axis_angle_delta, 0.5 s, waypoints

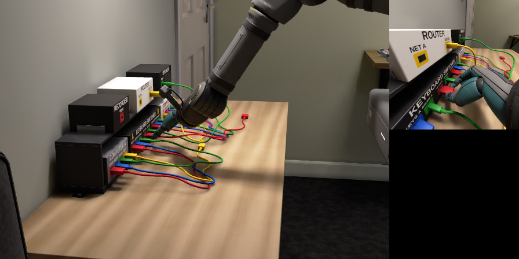R 643 -192 801, 74 -4 -67, -3 -100 3, 5, tips 13 28 104, 13 53 105, 6 38 53. Base. Camera 334 1009 1165, 17 -95 -28, -98 -17 -1

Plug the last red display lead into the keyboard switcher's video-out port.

position: 1.3 0.4 0.0; rotation: 0.15 -0.27 0.95 0.4; gripper: 0.0; thumb: 0.5 3.0 -1.6; index: 0.6 -3.1 -1.7; middle: 0.0 0.0 0.0
base: 0.0 0.0 0.0
